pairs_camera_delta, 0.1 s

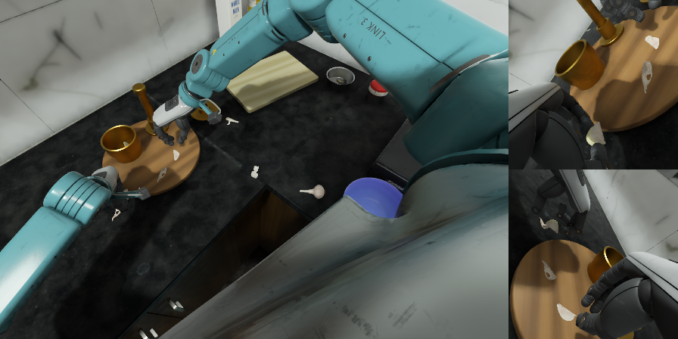R -208 -78 660, -9 54 83, -99 8 -15, 9, tips 15 35 124, 21 59 125, 4 59 125. L -321 69 611, -5 55 84, 46 75 -47, 10, tips 17 -29 106, 18 -63 108, 6 -44 69. Base. Head -37 57. Camera 583, 0 -54 -84

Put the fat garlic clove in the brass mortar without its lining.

R: position x=+0 y=+0 z=+0 grip=+1 thumb thumb_x=+0 thumb_y=+0 thumb_z=+0 index index_x=+0 index_y=+0 index_z=+0 middle middle_x=-1 middle_y=+1 middle_z=+0 | L: position x=+3 y=-13 z=+8 rotation rx=+0.0 ry=+3.2 rz=+6.8 grip=-2 thumb thumb_x=+0 thumb_y=-1 thumb_z=-1 index index_x=+0 index_y=+3 index_z=-1 middle middle_x=+0 middle_y=+0 middle_z=+0 | base forward=+0 left=+0 turn_left=+0.0 | head pan=-0.1 tilt=+0.0
